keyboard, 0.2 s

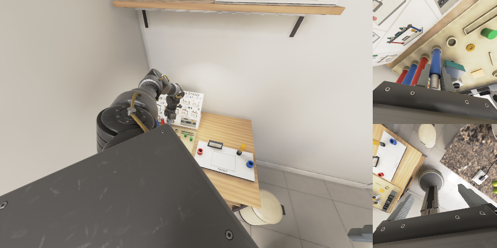R 340 299 -53, 0 100 0, 53 0 -85, 110. L -140 730 661, -23 97 -11, 43 0 -90, 24. Base. Head 58 49. Camera 835, 0 75 66, 100 0 0

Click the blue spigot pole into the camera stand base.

L> r5 x24
